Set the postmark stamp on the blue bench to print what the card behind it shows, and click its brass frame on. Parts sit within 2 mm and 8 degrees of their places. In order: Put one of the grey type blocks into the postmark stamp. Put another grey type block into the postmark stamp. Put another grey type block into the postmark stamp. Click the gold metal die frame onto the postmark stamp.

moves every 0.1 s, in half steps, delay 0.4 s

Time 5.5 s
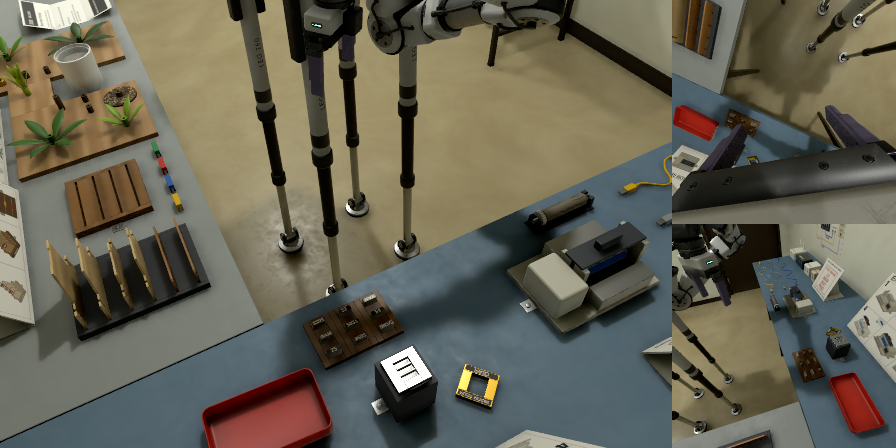C548 R488635453492600497541506591110e574613469

hold
B501498495
B503493481
B506486463
B509479447
B510476440
B510476440
B509480447
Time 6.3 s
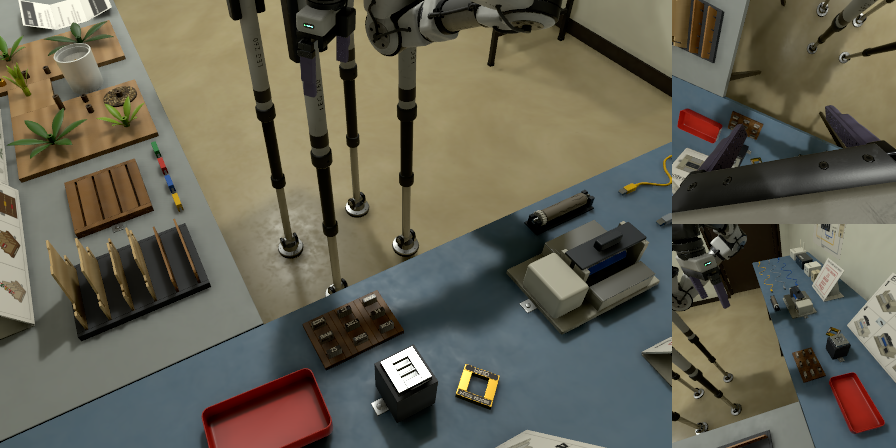C548 R483635452492600497545506589110e571613466

B507485460
B503492478
hold
hold
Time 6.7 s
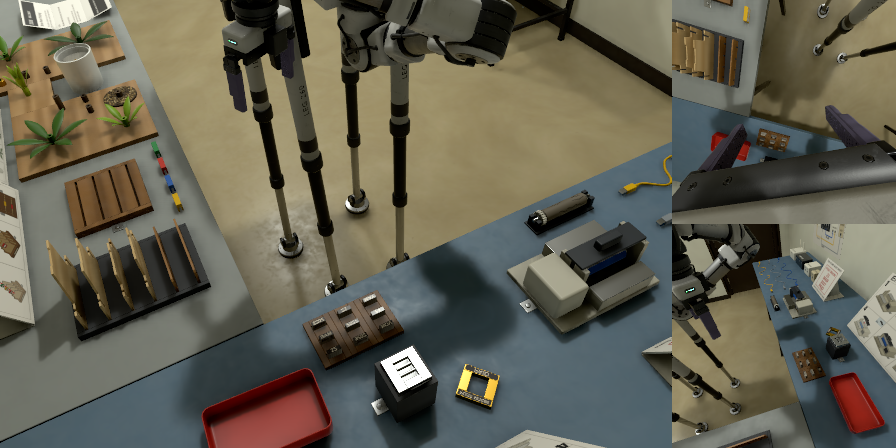C548 R456635444492600499559506580110e547613445

hold
hold
hold
hold
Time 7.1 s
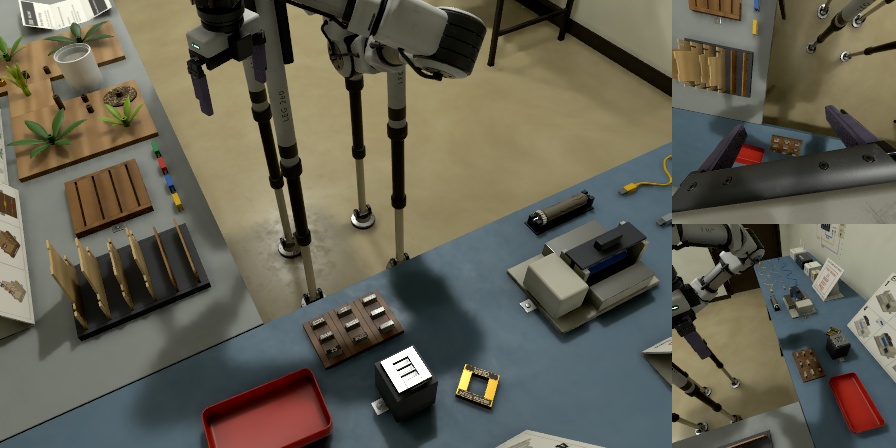C548 R447635443492600499564506577110e534613436

R512512484499496499460
R526524465497486497460
R539536444490462496460
R547544432481436494500
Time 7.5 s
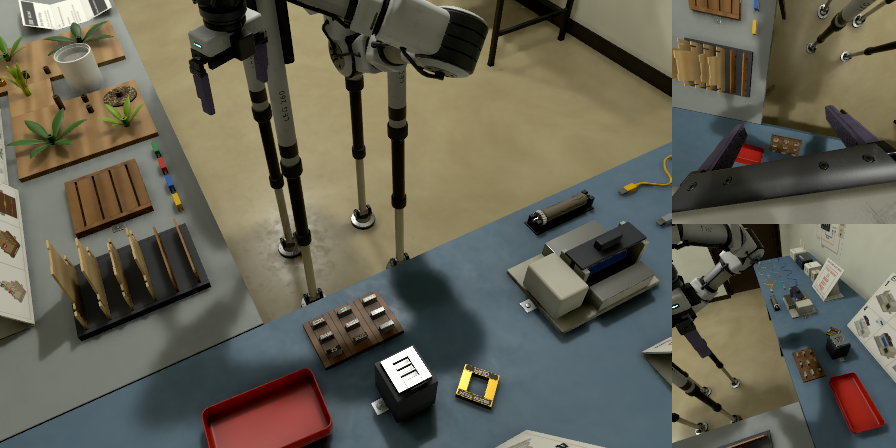C548 R448635443492600499564506577110e534613437

R550548429476420494500
R550548432470414497460e536476541
R548548435466412502460e527498521
R546550437465414506464e522508512
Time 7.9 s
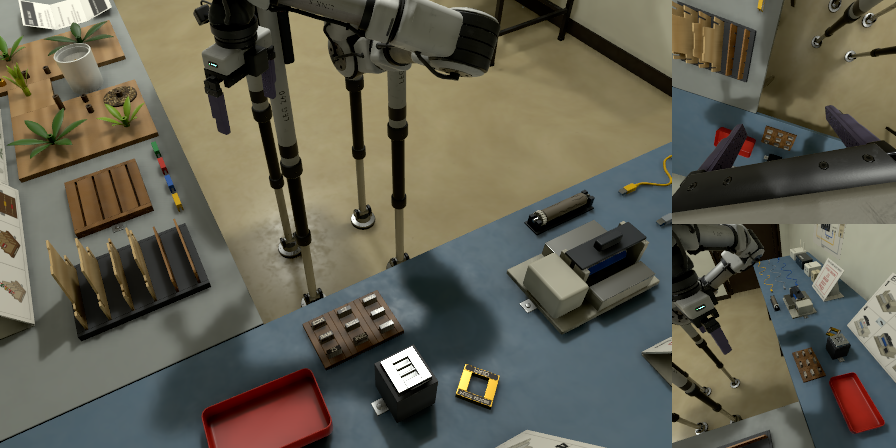C548 R454641434495600493548509587107e539614438

R543552437464416510500e518520500
R545554438460416515500e519516503
R542556441457418521500e515508508
R541558443455420524500e515530492
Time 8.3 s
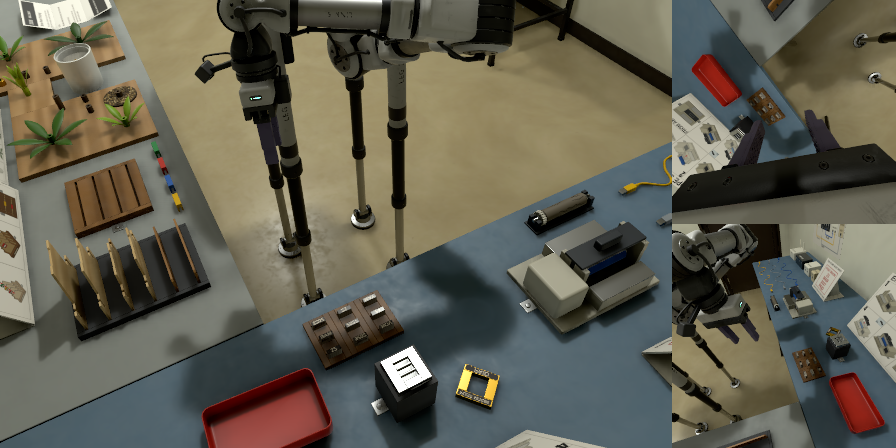C548 R464651420507596472488528595050e547611446

R538560446452424527500e510542482
R537564447449428530500e505538483
R533564452447430535500
R529566456444434538500
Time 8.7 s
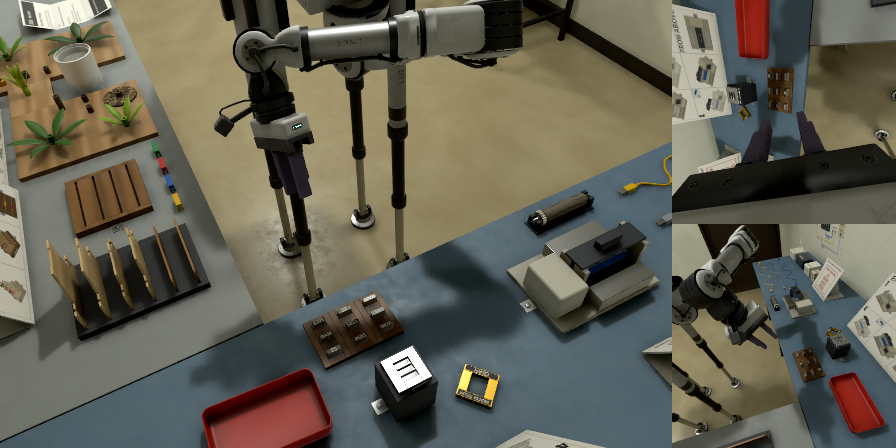C548 R473663407519587453434546559035e551613447

R528572460444438541500e490538475
R525578463444444541500
R520580472454460534500e486550471
R513578479469476523500e480528477
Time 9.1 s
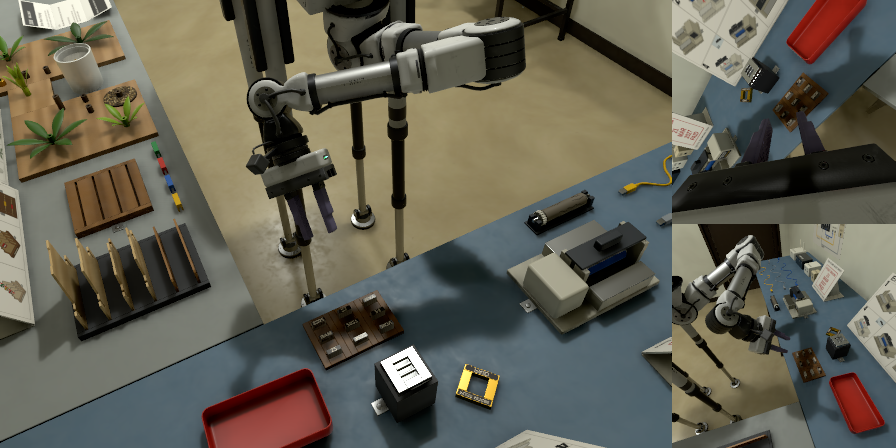C548 R481676397529572437407537500035e553621444

R508560485485488511500e485514484
R504540493e488512489
R501522499
hold
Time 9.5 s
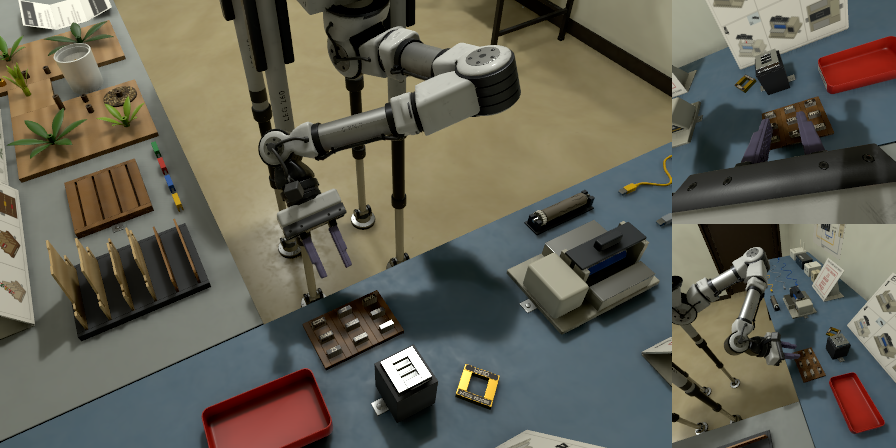C548 R485692390536556426409504459035e551631438

hold
hold
R501522493
R504544487500500503500
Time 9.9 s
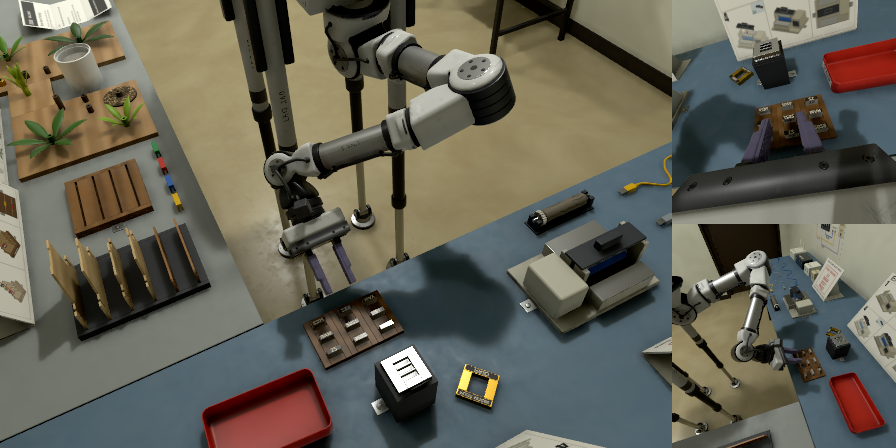C548 R486700388537555425410500455035e548634435

R503556484500502503500
R502556489e491514489
R500544494e484496488
R501528499e481490491
Re490494496
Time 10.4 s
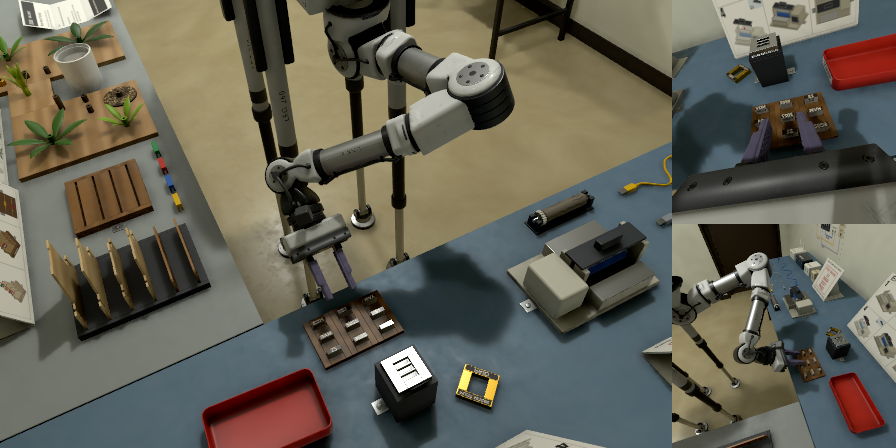C548 R486704387537555425410500456035e548637435

hold
hold
R500500500500500500486
hold
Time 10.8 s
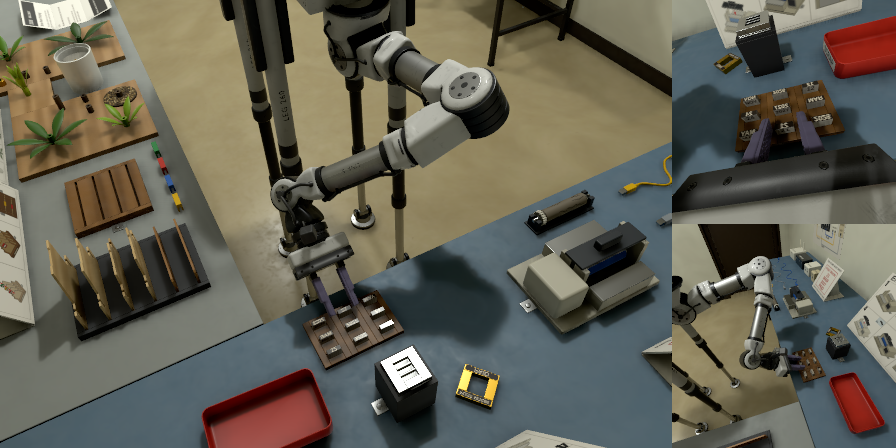C548 R487714386536555425410499456035e545638432

hold
hold
hold
R500500500500500500494
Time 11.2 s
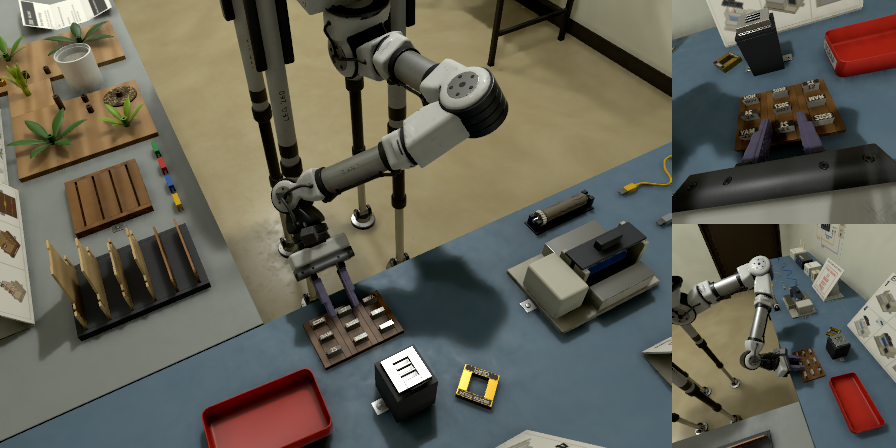C548 R487714386536555425410499456035e545638432

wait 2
R500484500
R500464500
R503438494
R508420488
R520414469e526440537
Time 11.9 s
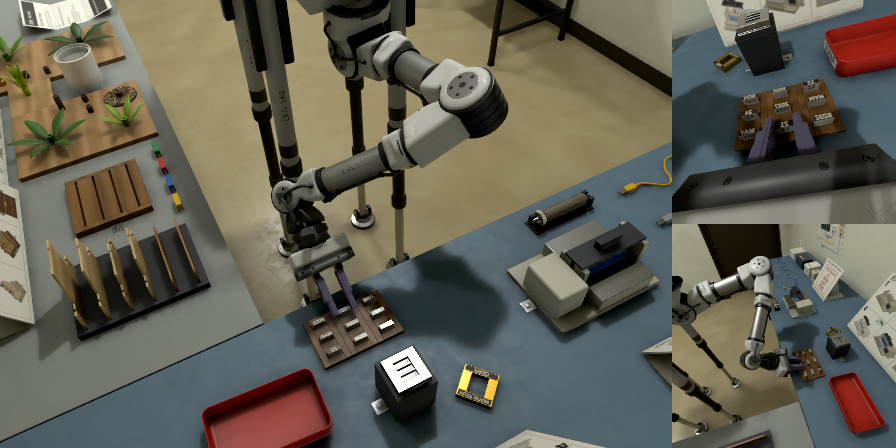C548 R487714386536555425410499456025e545638432

R531422450e538464539
R542440433e544498534
R550458421
R555474415
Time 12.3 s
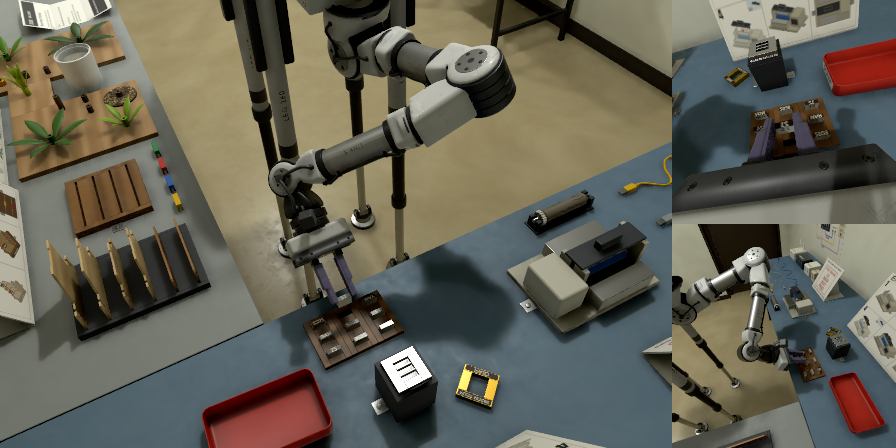C548 R488700384536555425410499456025e547630436

R553482414
R553492414
R554500416e504506501
R547508427e503512497
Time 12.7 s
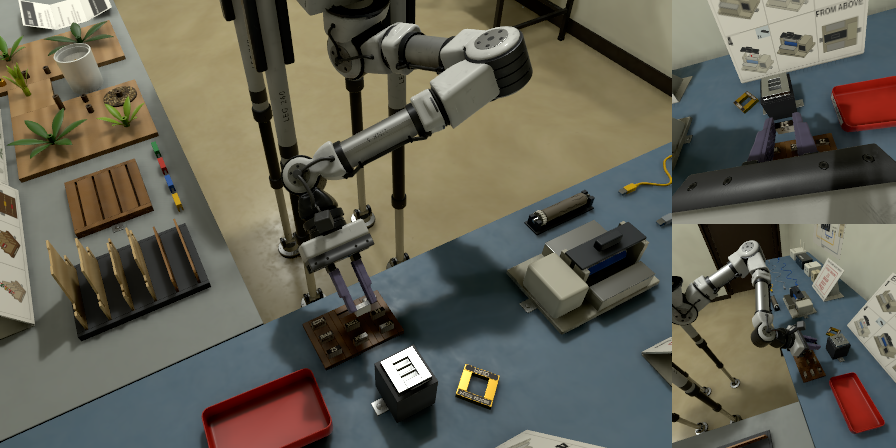C548 R497688369536555425410499456025e555627443

R537510441e500514494
R522516463
R510518482
R503512494
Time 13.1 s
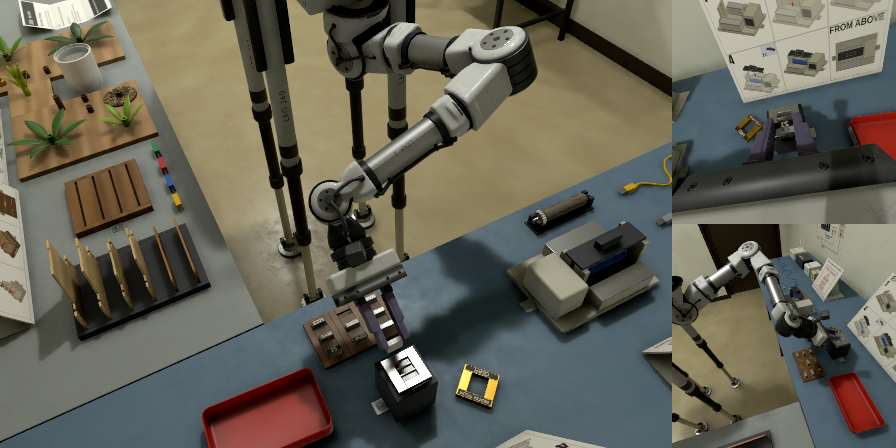C548 R509687351537555425410499456025e558628445

hold
R500502500501500499500
hold
hold
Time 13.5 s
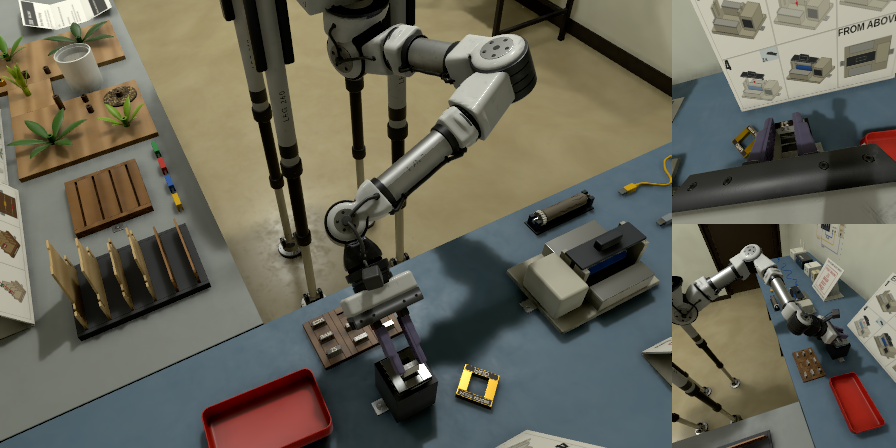C548 R513690344536555425410499456025e558631444

hold
hold
hold
R501498501
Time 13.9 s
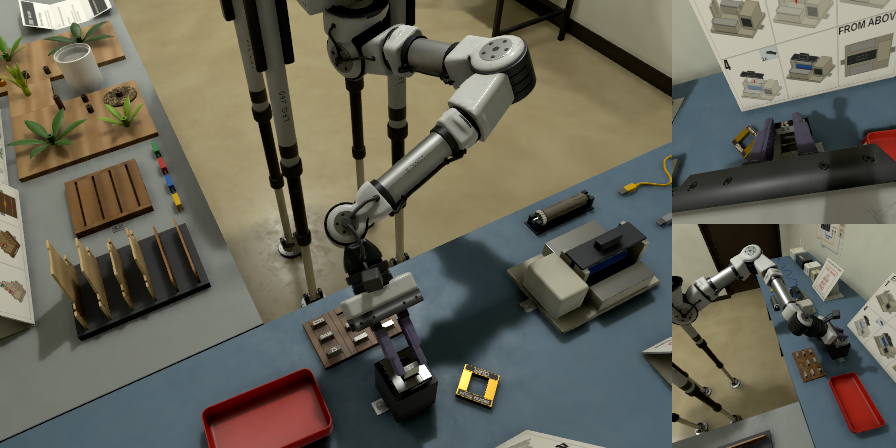C548 R513691344536555425410500456025e558631444

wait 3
R499504499
R496508499
R497510500499500501500
R499510501
R500510500
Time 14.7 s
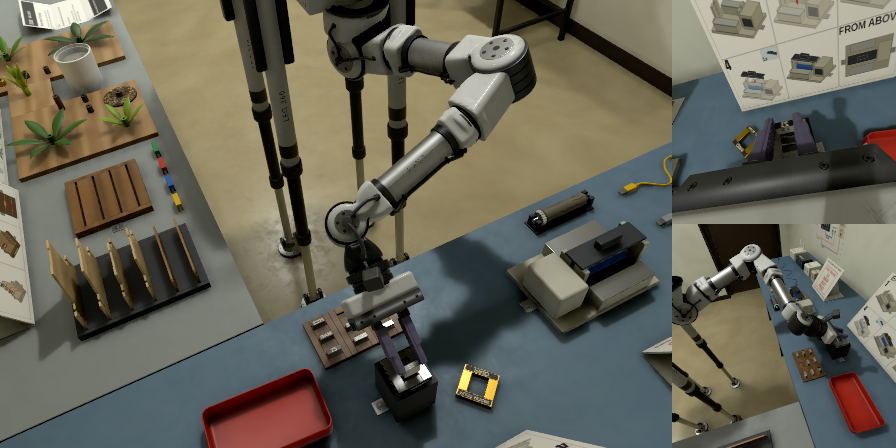C548 R513690344536555425410500456025e558631444

R499510499
R500510500
R500512500
R500508500
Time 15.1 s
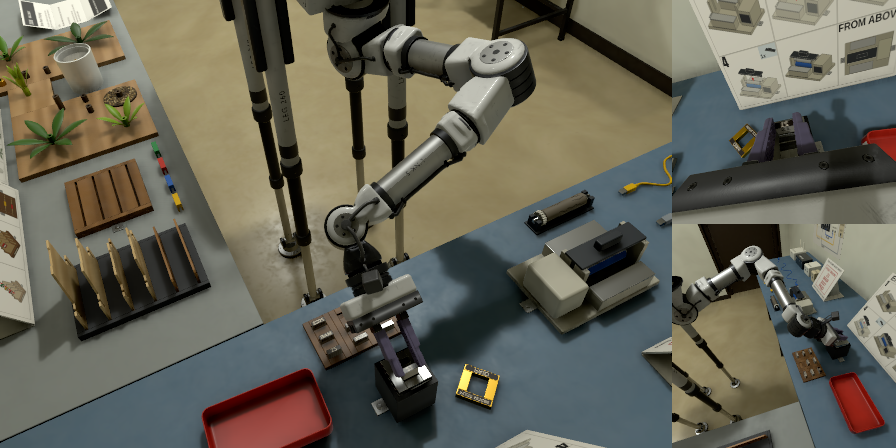C548 R512692344536555425410499456025e558632443

hold
hold
R500502500500500500510
hold
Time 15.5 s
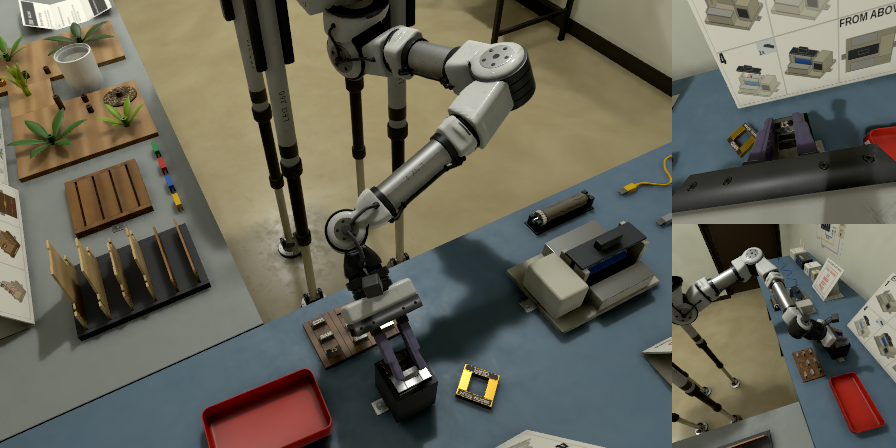C548 R512695344536555424410499456025e558634443

hold
hold
hold
hold
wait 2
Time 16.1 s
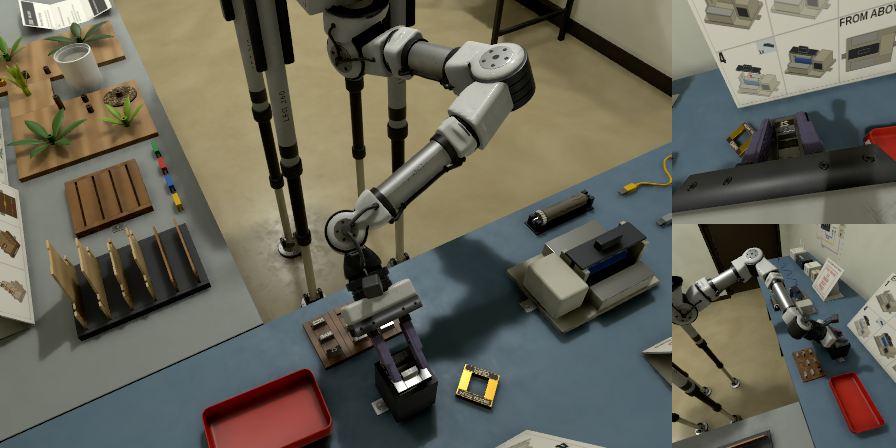C548 R512695344536555424410499456035e558634443

R499482501
R495468503503502497500
R481468515516514485500
R466480526531528471500e486464501
R462490530543542461500e487472499
R463500529551552455500e493494496
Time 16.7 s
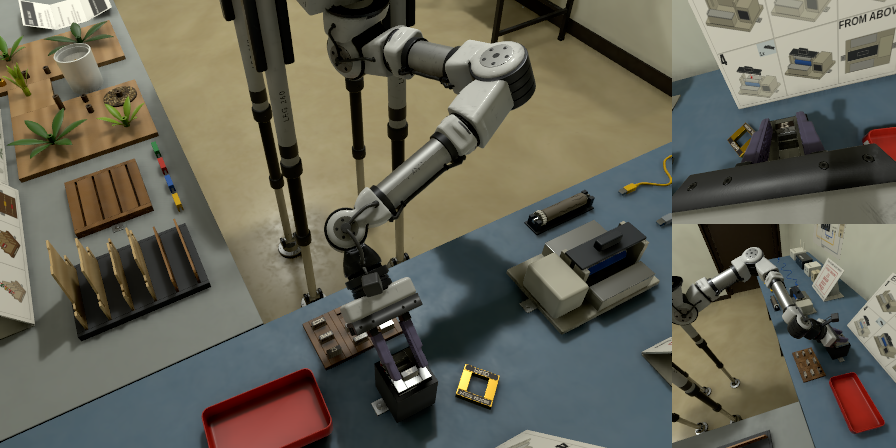C548 R512692344536555424410499456035e558633443

R465504527554558455500e494502495
R465506527553562456500e495508493
R467504527550566459500
R467508527550570462500e490496493
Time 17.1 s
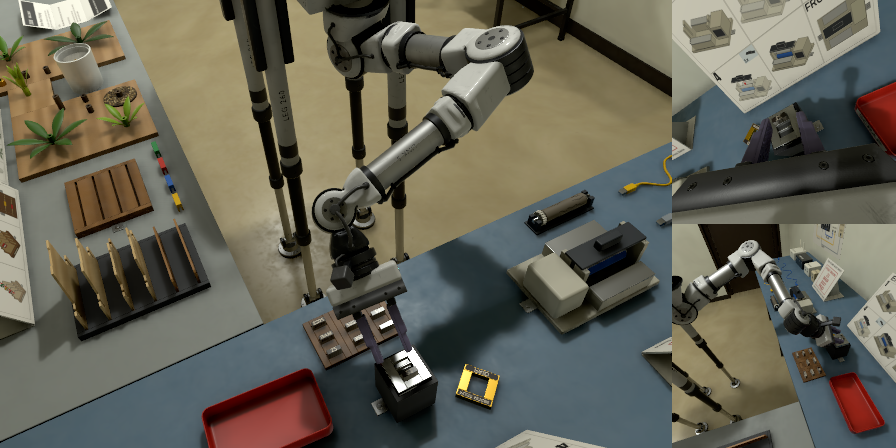C548 R506689349533564431406528482035e556627443

R466508529548572465500e492510490
R466510529548574468500e491510489
R466510529545578471500
R467510527544580475500
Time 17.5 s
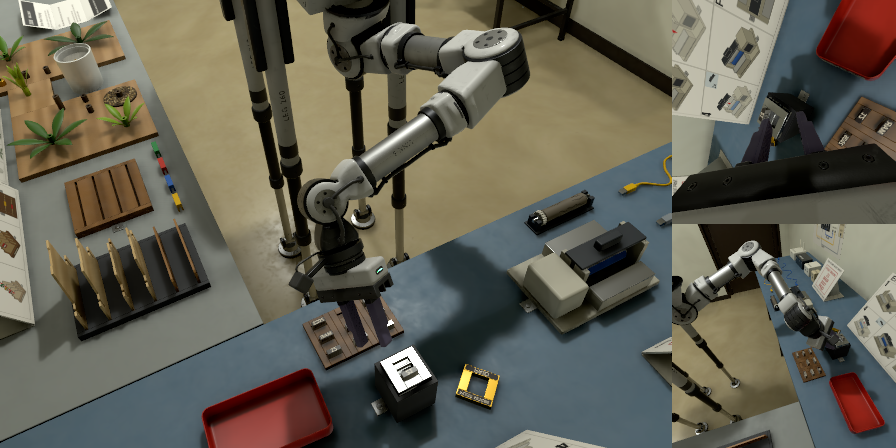C548 R499690355526579444424552538035e554627442

R469514529541582481500
R469516529539582484500
R467520527536584487500
R469522526535586491500
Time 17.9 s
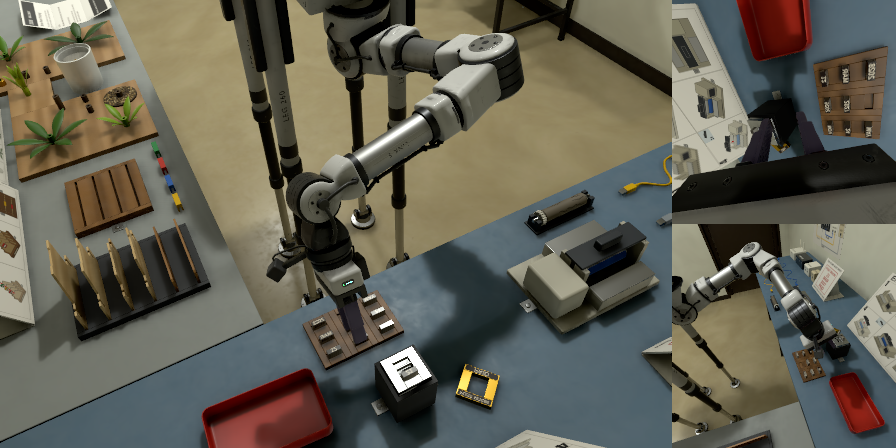C548 R491692361519590460471544585035e552627440

R473524524534588495500
R476528524531588498500
R478536521528586501500
R481544518524578506500
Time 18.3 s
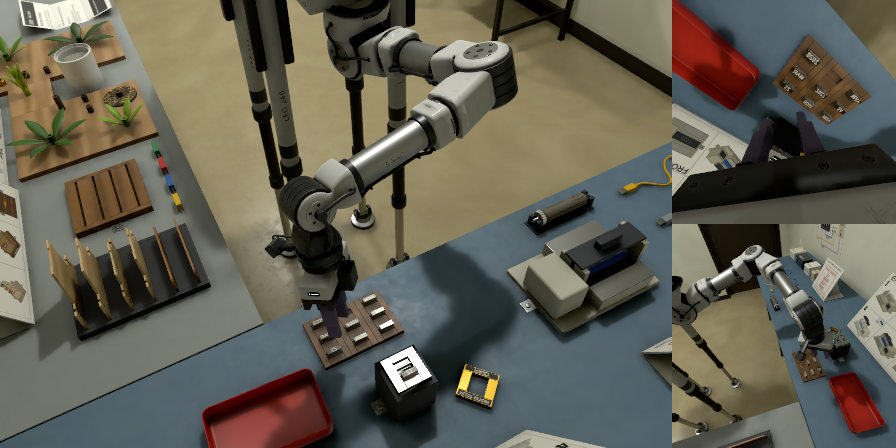C548 R485695367510597477531519593035e549629438

R489542512517552505500
R496532504507524504500
R499518501501508501500
R500506500
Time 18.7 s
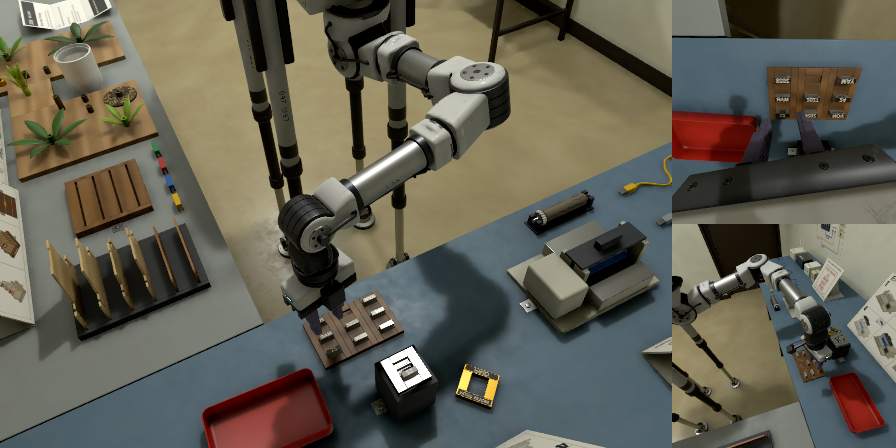C548 R480702372501600495581502558035e547636434

hold
hold
hold
R500514497499498499500
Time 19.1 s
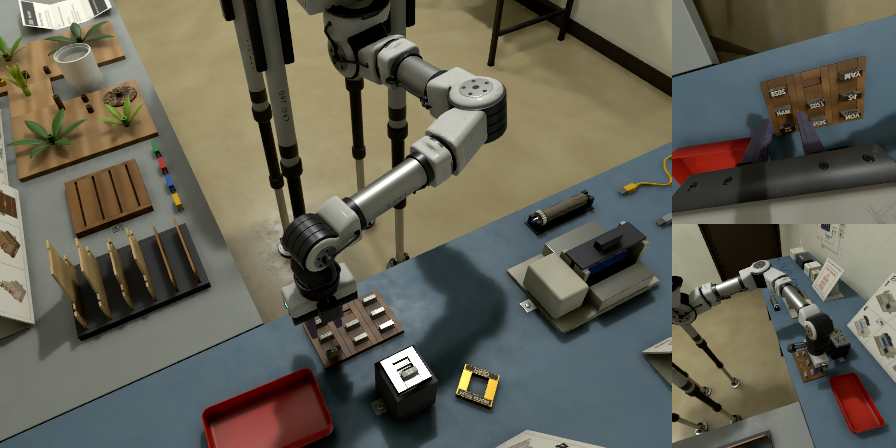C548 R479708373499600501590501543035e547642433

R501528496
R500536497499498499500
R501534499
R500526500499500499500
R500518500
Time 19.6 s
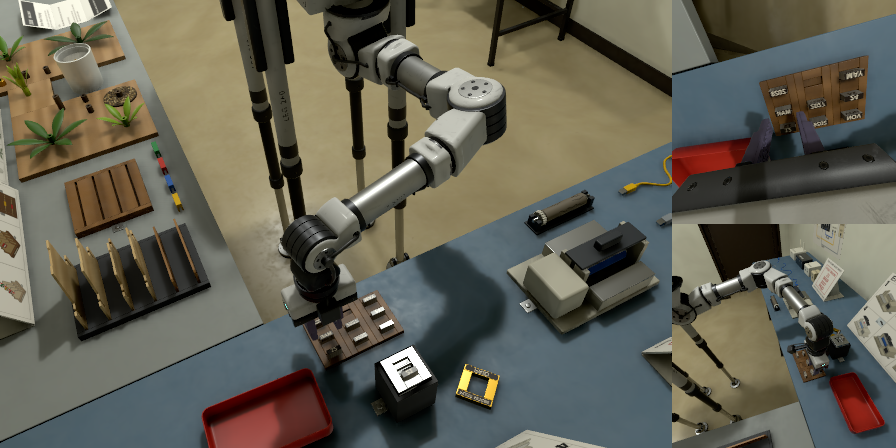C548 R479709373499600500590501544035e547642433

hold
hold
R500500500500500500486
hold
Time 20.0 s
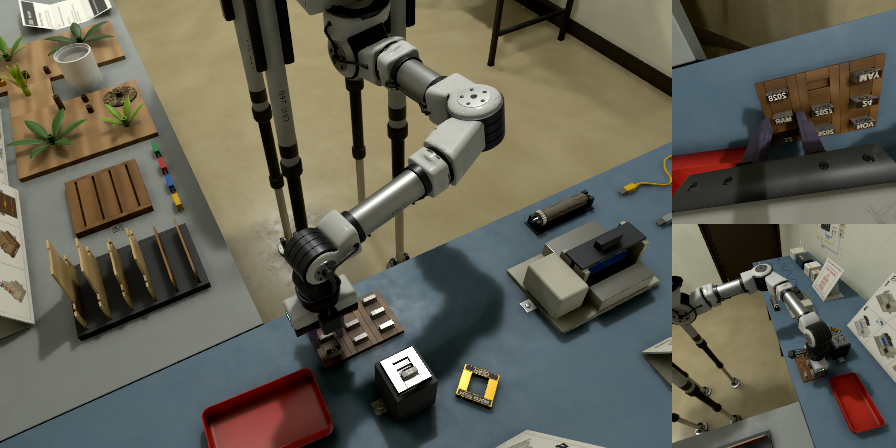C548 R479716372500600499590500544035e546645432

hold
hold
hold
hold
R501500499500500500494
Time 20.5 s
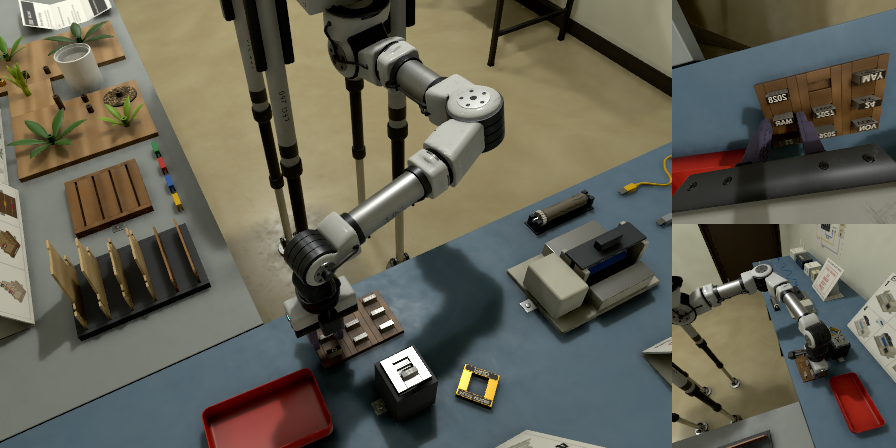C548 R479716372500600499590500544031e546646432

hold
R500500500
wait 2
R500482500
R500460500500496500500
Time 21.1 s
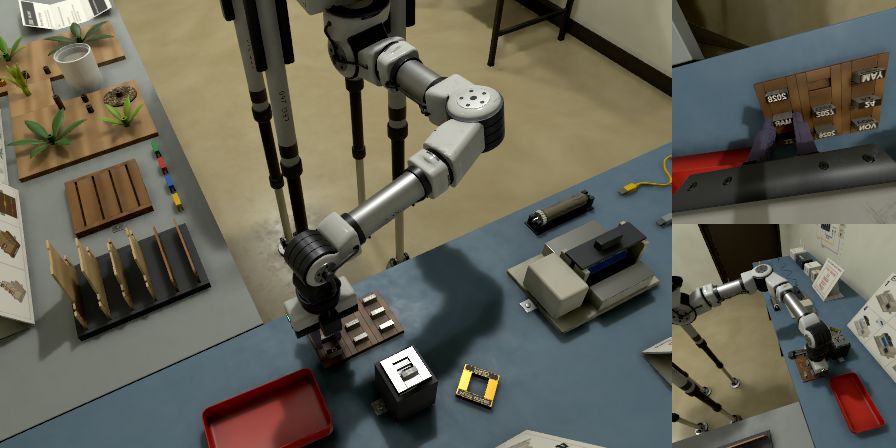C548 R479716372500600499590500544025e546646432

R503438497500476500500
R504430496500452500500
R510436492500426500500
R515446489499408501500
R522456485500398503500
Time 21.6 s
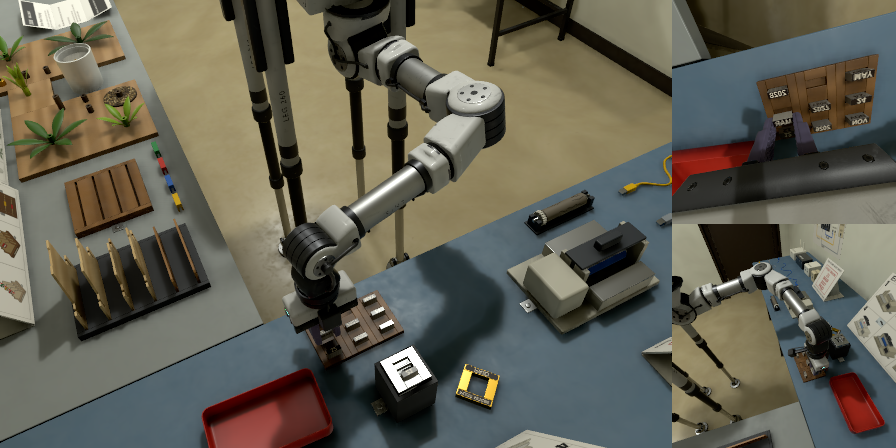C548 R479711372500600499588500547025e546644432

R525460482500396503500
R530466479500394500500
R533472476500394500500
R535478473500396500500
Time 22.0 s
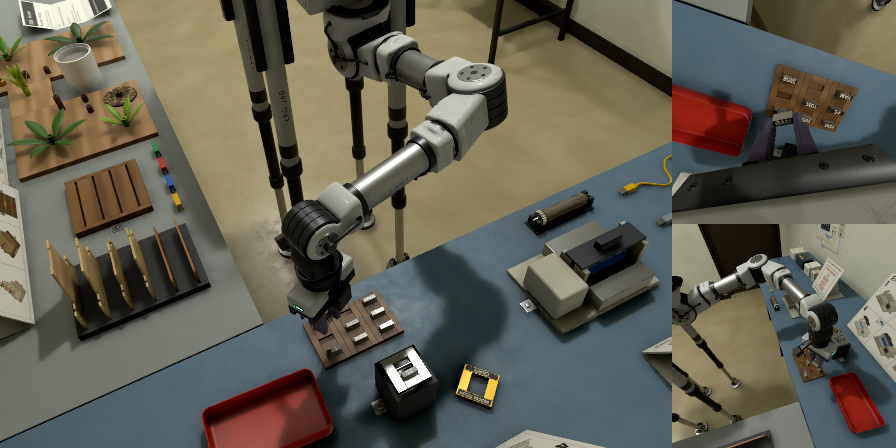C548 R481698370500600499549501587025e546636434

R537482471499396501500
R540486471499396501500
R541490469500396500500
R540494471500396500500
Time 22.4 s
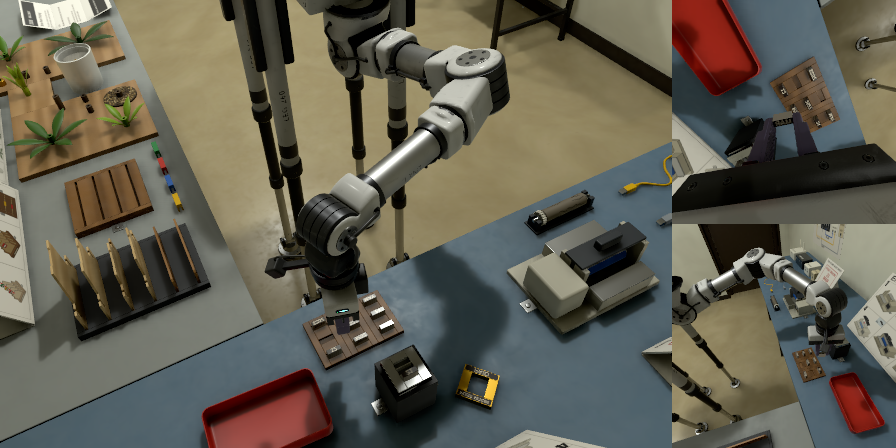C548 R488691366500600500474500597025e546630435

R540496471499396499500
R541496469499394499500
R541500469500398500500
R544508467500412500500
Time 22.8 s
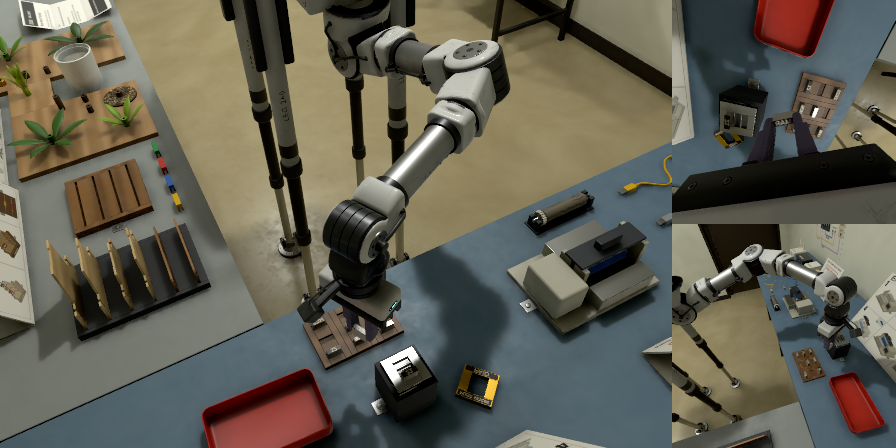C548 R496689359499600500415499552025e545627436

R544514467500430500500
R530520479500460500500
R514522491
R504514498499498499500
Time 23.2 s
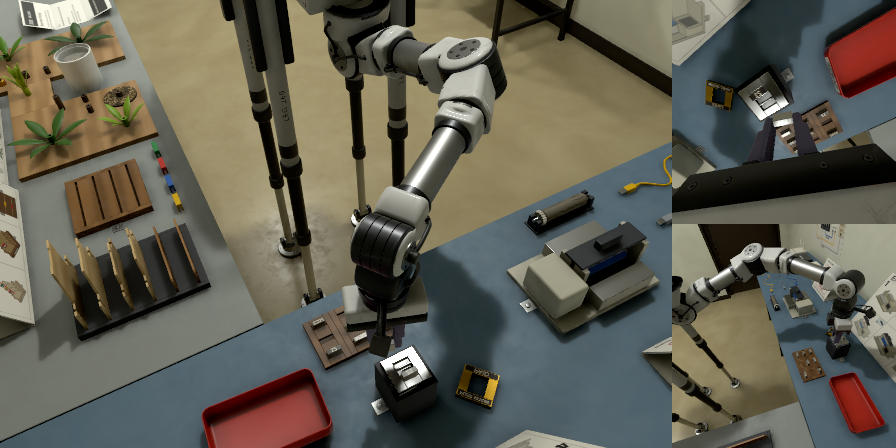C548 R505689353500600500402500480025e543626435

hold
R500500500
hold
hold
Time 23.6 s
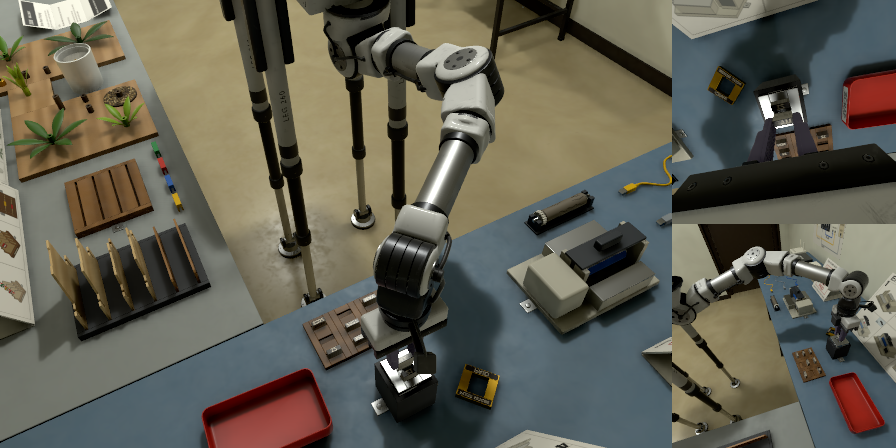C548 R510693349500600500410500456025e542629433

R500504497501500501500
R501508496503500503500
R501512499
R500512500
R500510500
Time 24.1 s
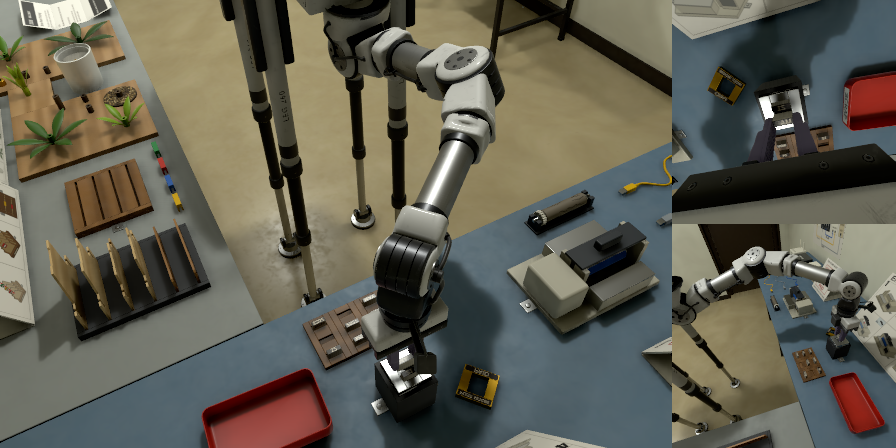C548 R510693349500600500410500456025e542629433

R500510500
R500512500
R500512500
hold
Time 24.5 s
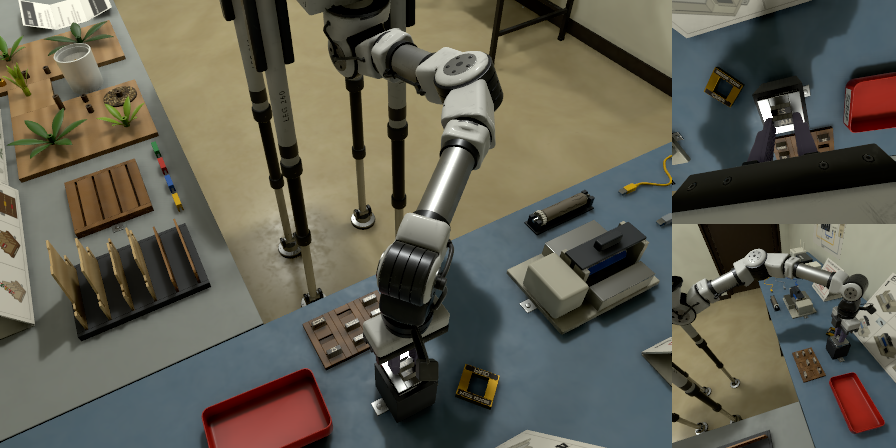C548 R510695349499600501410499456025e542630433

hold
R500504500500500500510
hold
hold
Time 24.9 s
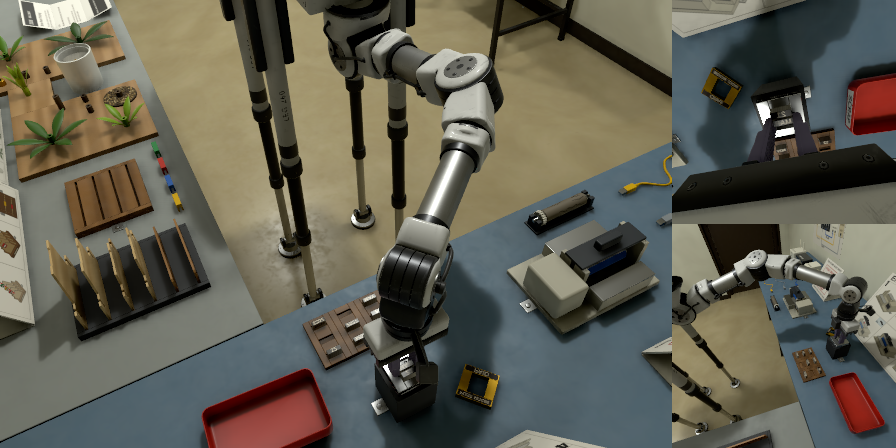C548 R510697349499600501410499456025e542631433

hold
hold
hold
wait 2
R499486501
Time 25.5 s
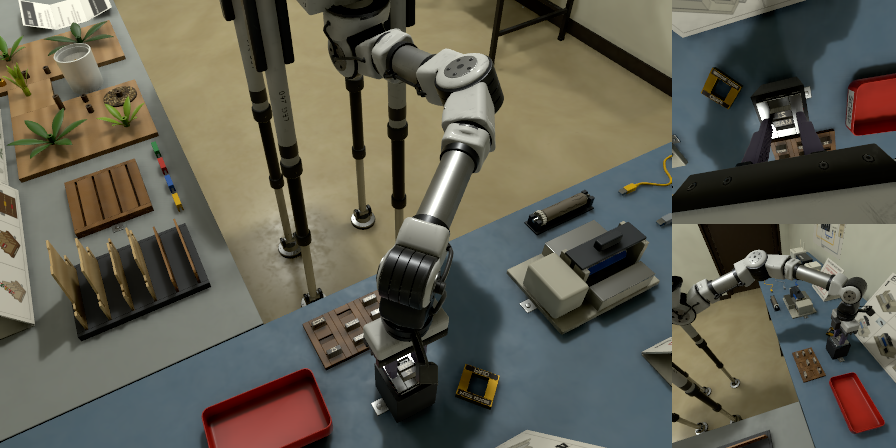C548 R510698349499600501410499456035e542631433

R496470504
R487466521494500497500
R477474538484500491500
R467486551469498483500e548452551
R462492557458498478500e552464552
R461498559453500477500e546478547
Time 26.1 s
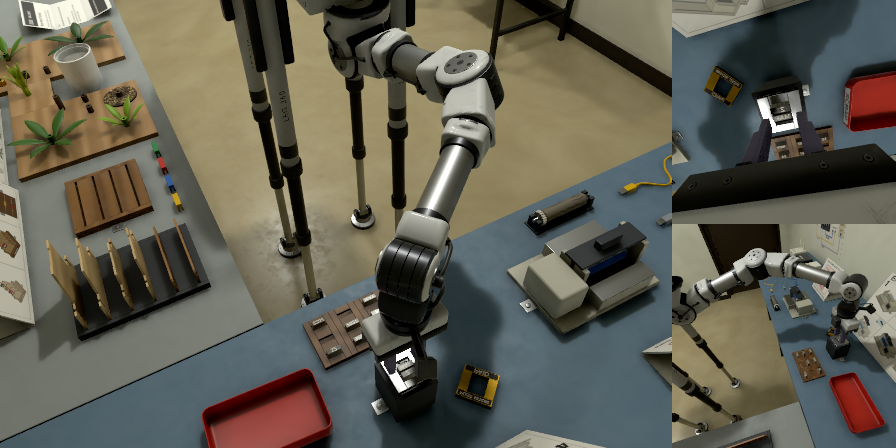C548 R510694349499600501410499456035e542630433

R459502560452502476500e533492532
R459510560452500476500e522510514
R461516559452500476500e512526495
R465526554452500476500e500546476
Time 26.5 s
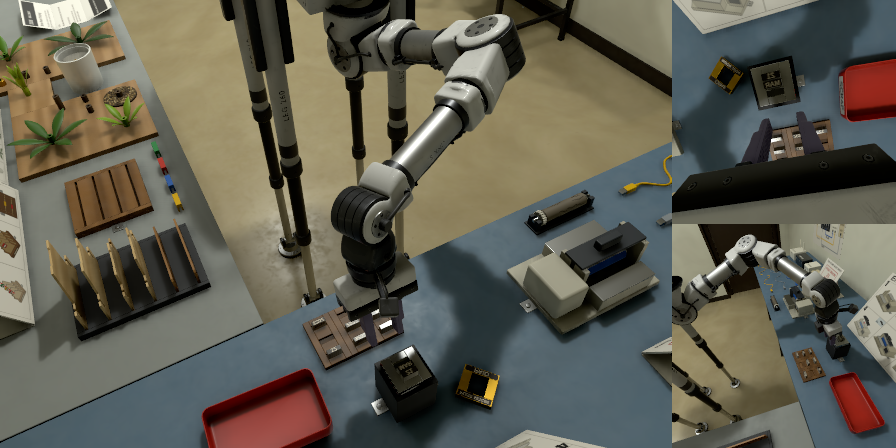C548 R503691360512596476411500455035e551621442

R466534547452500476500e481548461
R474546535456500480500e462538455
R480550525467500483500
R491544513481500491500
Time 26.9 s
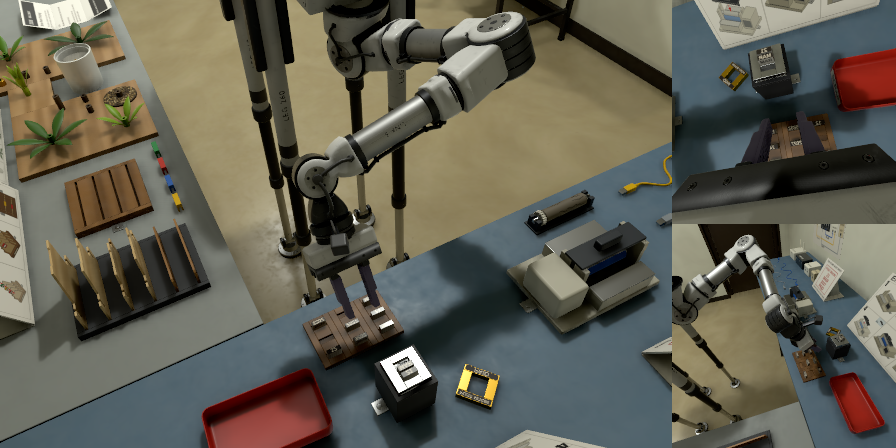C548 R495693373527579445410500456035e556622446

R497534506493500496500
R500518503
R500506500
hold
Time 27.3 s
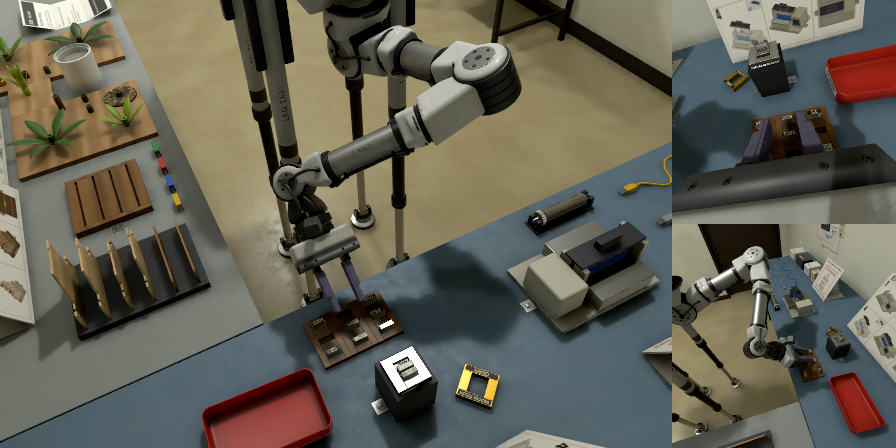C548 R489702380536556426410499456035e550631438

R500500500500500500500
R500502500
R504514493
R506526487
R507534490501502501500
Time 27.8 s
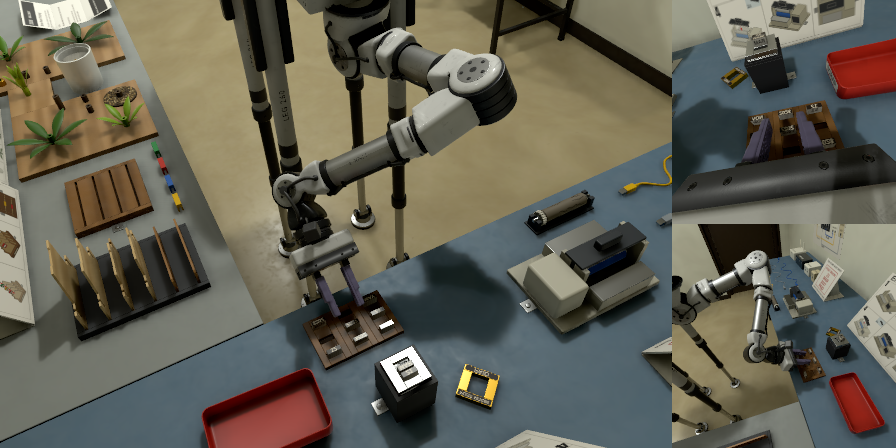C548 R489705380537555425410499456035e548634435

R504534496
R501526499
R500518500
R500510500
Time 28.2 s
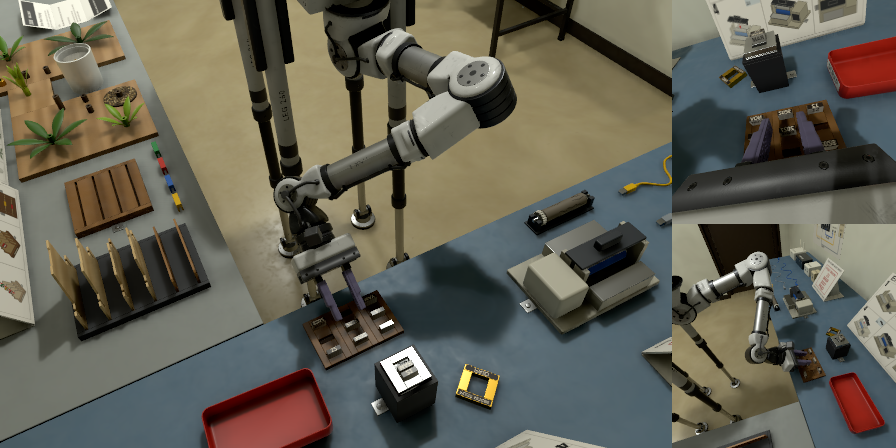C548 R490708379537555425410499456035e548636435

hold
R500500500
R500500500500500500486
hold
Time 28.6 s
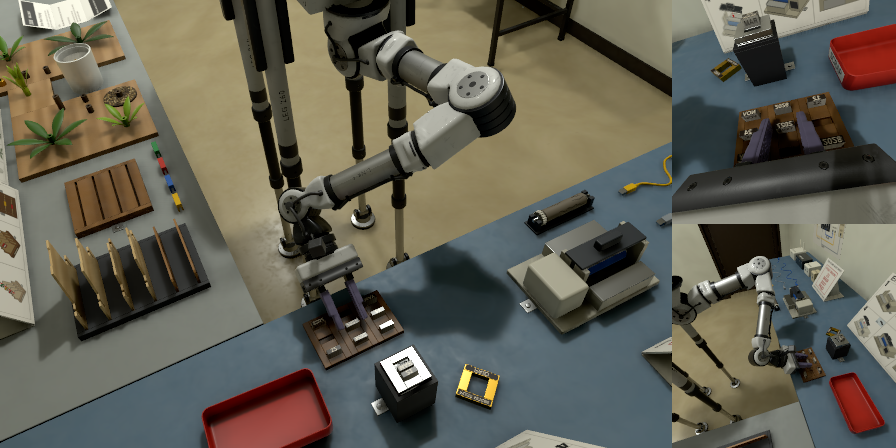C548 R490714379536555425410499456035e549639434

R500500500
hold
hold
R500500500499500501494
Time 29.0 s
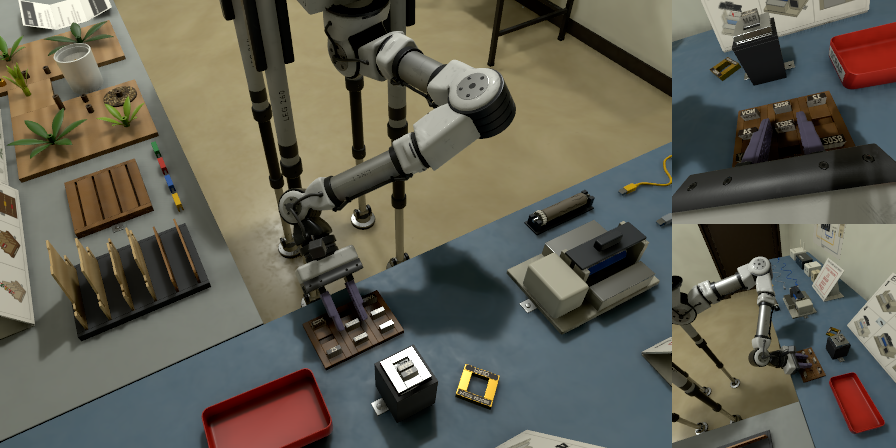C548 R490714379536555425410499456032e549640434

hold
R500500500500500500500
hold
R500496500
R500484500e497484503
R500466500
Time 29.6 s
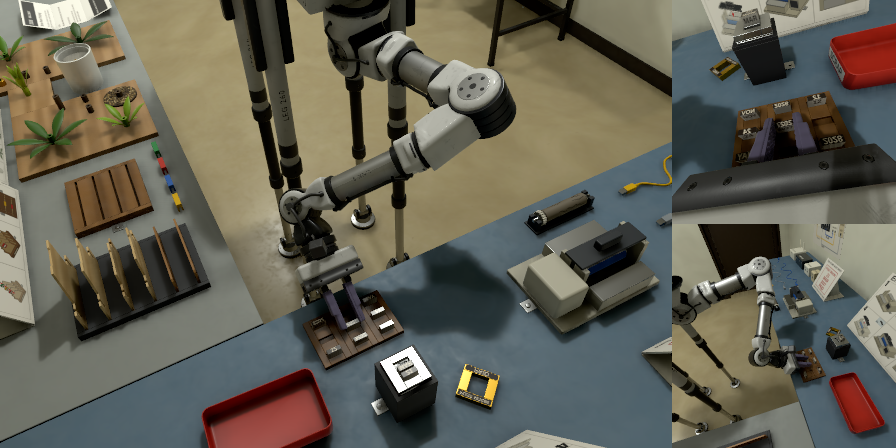C548 R490714379535555425410498456025e549640434

R501438496
R505418491
R516410476
R528416460
R539432441501498499500e533488529
